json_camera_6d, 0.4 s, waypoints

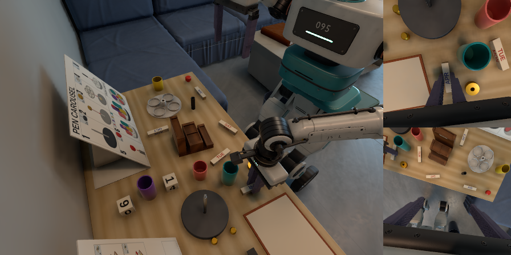R 131 -274 697, 4 66 75, -56 -61 56, 128. L 195 184 659, 4 65 75, -38 -69 62, 17. Base. Camera 1404, -4 -66 -75
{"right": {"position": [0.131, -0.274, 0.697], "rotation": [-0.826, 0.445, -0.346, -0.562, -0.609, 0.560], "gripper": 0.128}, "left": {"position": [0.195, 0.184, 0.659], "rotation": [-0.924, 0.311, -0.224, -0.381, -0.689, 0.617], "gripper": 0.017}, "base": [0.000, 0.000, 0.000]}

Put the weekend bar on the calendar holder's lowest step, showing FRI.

{"right": {"position": [0.133, -0.227, 0.716], "rotation": [-0.950, 0.257, -0.176, -0.309, -0.709, 0.634], "gripper": 0.088}, "left": {"position": [0.215, 0.138, 0.624], "rotation": [-0.956, 0.243, -0.167, -0.292, -0.715, 0.635], "gripper": 0.009}, "base": [0.000, 0.000, 0.000]}
